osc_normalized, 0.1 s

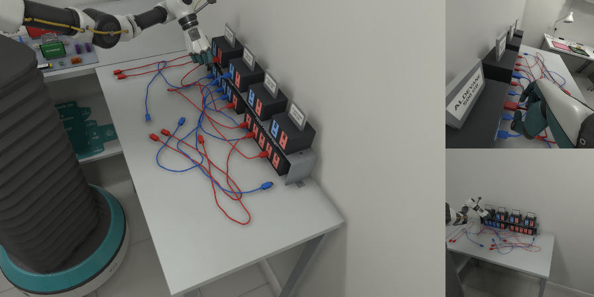R 559 -451 119, 25 -29 -92, -74 -67 1, 10, tips 18 29 106, 17 64 108, 6 43 74, -10 40 66, -21 39 59. Base. Camera -350 -954 825, 60 28 -75, 48 -87 6

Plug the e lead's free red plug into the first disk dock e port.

[-0.013, 0.014, 0.051, 0.000, 0.000, 0.000, 0.79, -0.002, 0.008, -0.004, 0.000, 0.000, 0.000, 0.000, 0.000, 0.000, 0.000, 0.000, 0.000, 0.000, 0.000, 0.000, 0.000, 0.000, 0.000]
